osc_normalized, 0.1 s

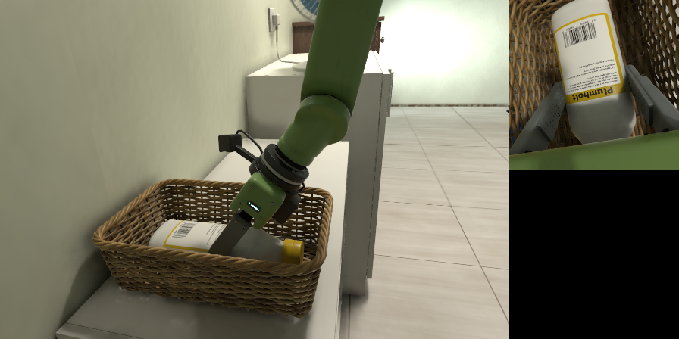R 542 116 33, 59 8 -80, 0 -100 -10, 78. Camera 370 492 320, 27 -88 -39, -96 -27 -6

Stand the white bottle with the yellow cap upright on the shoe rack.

[-0.002, -0.005, 0.088, 0.000, 0.000, 0.000, -0.32]
